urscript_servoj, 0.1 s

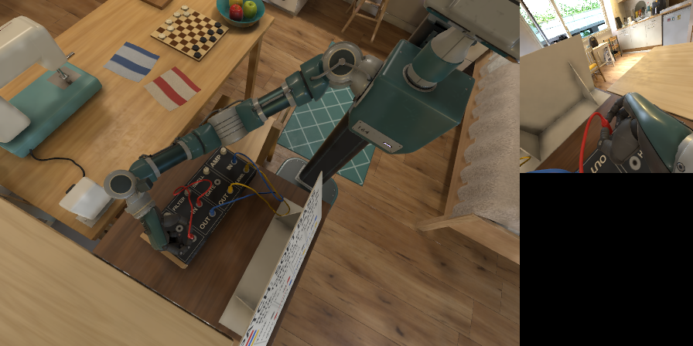R joints 49 33 -9 48 93 -99 -17, 594 -244 110, -45 70 -55, 84 54 0, 3, tips 18 33 106, 18 58 108, 7 45 63, -10 43 56, -22 42 50. Torso joints 654. Base. Camera 616 -125 796, -38 -10 -92, -55 83 13
servoj([0.8513, 0.5728, -0.1569, 0.8437, 1.6212, -1.7219, -0.2958])
rq_move(247)
set_thumb([0.018, 0.033, 0.106])
set_index([0.018, 0.058, 0.108])
set_middle([0.007, 0.045, 0.063])
set_ring([-0.010, 0.043, 0.056])
set_little([-0.022, 0.042, 0.050])
set_torso([0.654])
set_base([0.000, 0.000, 0.0000])

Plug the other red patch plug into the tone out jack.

servoj([0.8533, 0.5712, -0.1590, 0.8356, 1.6187, -1.7210, -0.3025])
rq_move(255)
set_thumb([0.018, 0.036, 0.103])
set_index([0.019, 0.051, 0.105])
set_little([-0.021, 0.041, 0.051])
set_base([0.000, 0.000, -0.0001])
